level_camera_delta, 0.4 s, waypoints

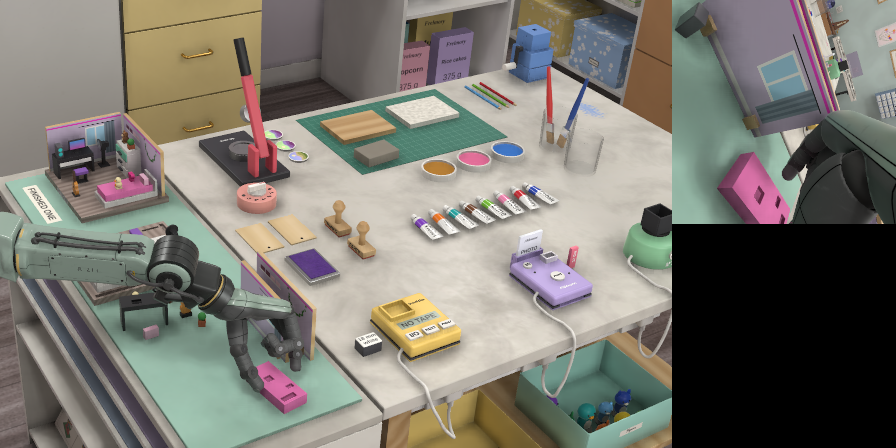R -36 1141 1375, 34 87 -37, 76 -2 66, 36, tips 19 18 148, 19 95 150, 8 52 90, -13 49 80. Camera 1951, 3 53 85, 100 -5 0

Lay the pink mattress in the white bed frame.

R499519500500501499499t500500500i500500500m500500500r500500499
